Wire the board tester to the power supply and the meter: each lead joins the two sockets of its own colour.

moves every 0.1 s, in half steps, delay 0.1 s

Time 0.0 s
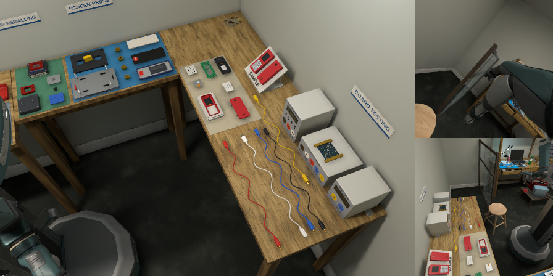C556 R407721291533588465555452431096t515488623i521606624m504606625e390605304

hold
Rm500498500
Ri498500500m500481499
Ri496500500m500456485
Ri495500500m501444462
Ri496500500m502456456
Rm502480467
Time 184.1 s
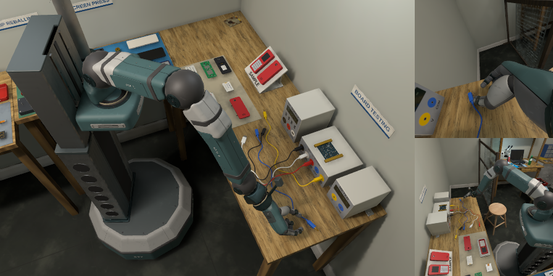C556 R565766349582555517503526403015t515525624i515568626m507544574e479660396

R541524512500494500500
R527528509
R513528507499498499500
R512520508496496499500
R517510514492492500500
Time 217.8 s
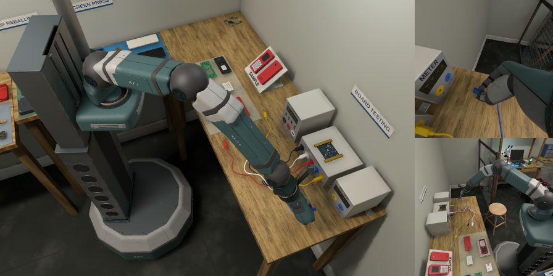C556 R574761356545582535522527406000t516536624i516557625m507546563e481658400

R503500497
R501498499499500499500
hold
hold
hold
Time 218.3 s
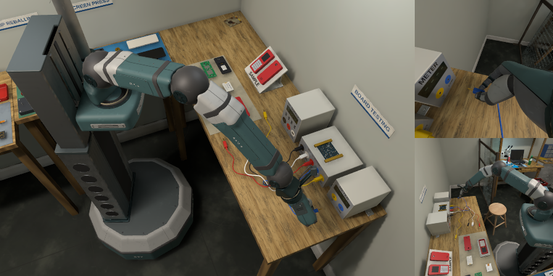C556 R575762355545582534522527406000t516536624i516557625m507546563e481659400

R507502501
R517504502499498499500
R530508504497496497500
R540510502496494496500
R544510503494494494500
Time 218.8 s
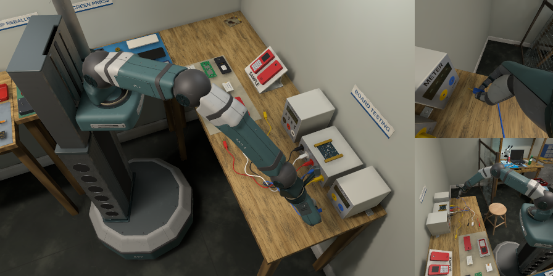C556 R581763356546582534525525406000t516536624i516557625m507546563e483664400

R544510503494494494500
R535508503496496496500
R523506502497498497500
R510502501
R503498500499500499500
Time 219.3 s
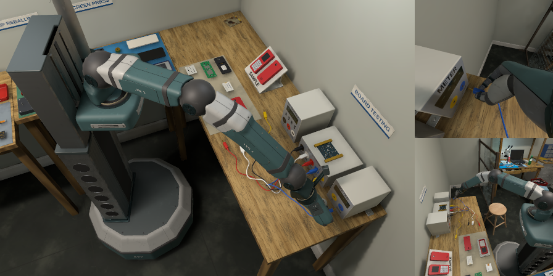C556 R588765357547582533529522407000t516536624i516557625m507546563e485672401

R500500500
hold
hold
hold
R503498500501500501500
R507498501502498504500
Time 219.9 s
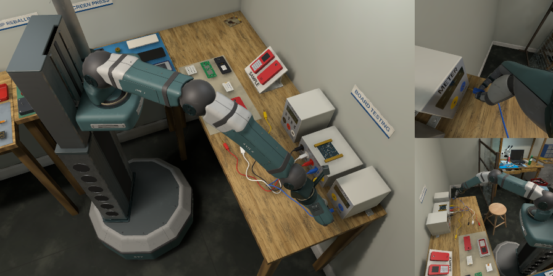C556 R589765357547581533529521407000t516536624i516557625m507546563e485673401

R511500503
R513500504
R513500504
R509500503
R509500503500498500500
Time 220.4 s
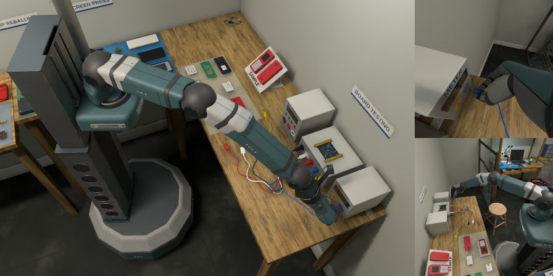C556 R591765357546582535530523407000t516536624i516557625m507546563e486677402

R509498503
R506500503
R506500503
hold
hold
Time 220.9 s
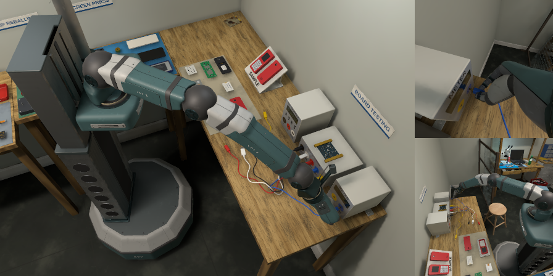C556 R593765358545582535530523407000t515536624i516557625m507546563e487679402

R506500503
R510502504
R510502504
R511502505499498499500
hold
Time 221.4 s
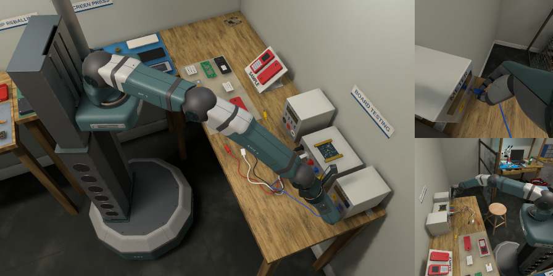C556 R594765358545582535530523407000t514536624i516557625m507546563e487681402

R510502507
hold
hold
R501500501
R500502500500500500500t503516494i503484494
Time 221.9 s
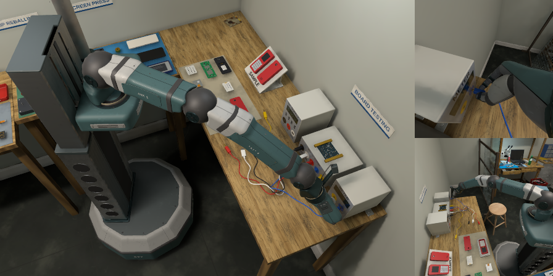C556 R595765358545582535531522408000t514536624i516557625m507546563e487682402

R500502500t501505498i501495498
Rt500499500i500501500
Rt499497500i499503500
hold
hold
